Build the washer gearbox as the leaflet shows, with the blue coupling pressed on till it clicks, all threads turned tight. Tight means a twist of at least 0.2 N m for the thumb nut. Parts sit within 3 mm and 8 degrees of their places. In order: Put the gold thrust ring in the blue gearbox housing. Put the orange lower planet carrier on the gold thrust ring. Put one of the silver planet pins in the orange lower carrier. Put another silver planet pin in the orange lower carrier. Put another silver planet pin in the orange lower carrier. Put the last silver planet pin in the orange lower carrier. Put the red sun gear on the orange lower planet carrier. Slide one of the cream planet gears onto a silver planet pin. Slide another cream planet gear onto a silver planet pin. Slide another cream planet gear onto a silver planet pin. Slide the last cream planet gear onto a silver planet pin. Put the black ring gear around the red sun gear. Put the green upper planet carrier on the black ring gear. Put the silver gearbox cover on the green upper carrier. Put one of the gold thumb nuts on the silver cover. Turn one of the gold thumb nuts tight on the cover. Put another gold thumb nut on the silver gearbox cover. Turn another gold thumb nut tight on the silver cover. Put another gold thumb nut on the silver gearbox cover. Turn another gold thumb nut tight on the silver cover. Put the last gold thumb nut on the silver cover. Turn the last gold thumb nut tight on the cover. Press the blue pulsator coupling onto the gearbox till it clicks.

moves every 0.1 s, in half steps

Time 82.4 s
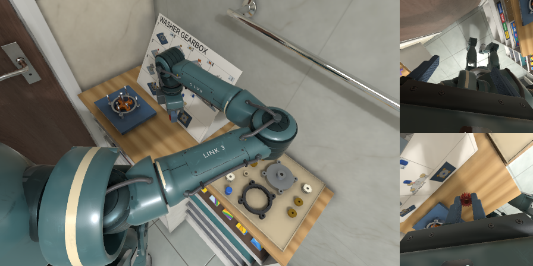C555 R487643364501600500525499403022e541585309 L353561321499600500600501501110e297542286

R404484558500514502500
R404482558500514502500
R403484556502514500500
R401488556502516500500e422484579
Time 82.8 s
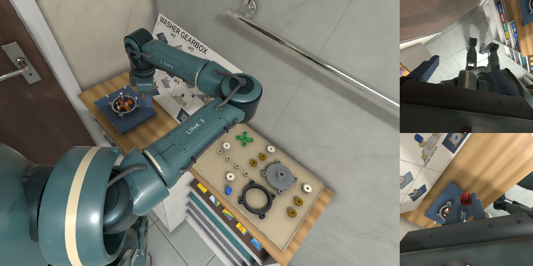C555 R466640376501600500514500401022e527582329 L353561321499600500600501501110e297542286

R400492559500516502500e415486573
R402496558500514502500
R407500556502514502500
R420510546502512500500
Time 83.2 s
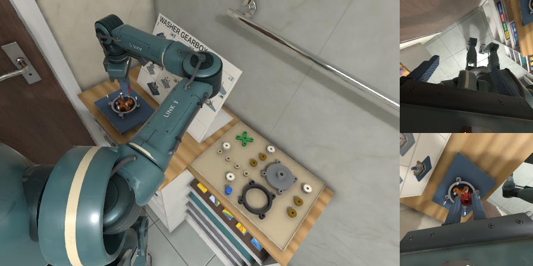C555 R446639388500600500503500400022e508580343 L353561321499600500600501501110e297542286

R439520536502508500500
R466526522500504502500
R489524509500502502500
R500516502
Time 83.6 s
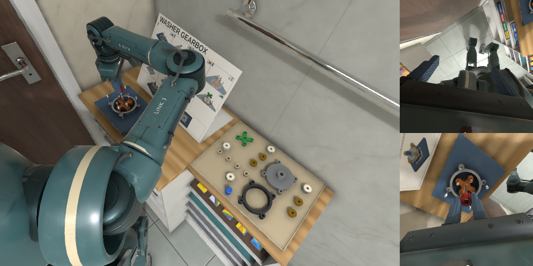C555 R439644392500600500500500400022e499583348 L353561321499600500600501501110e297542286

R500506500
hold
hold
R502500502502500498500
R502502502
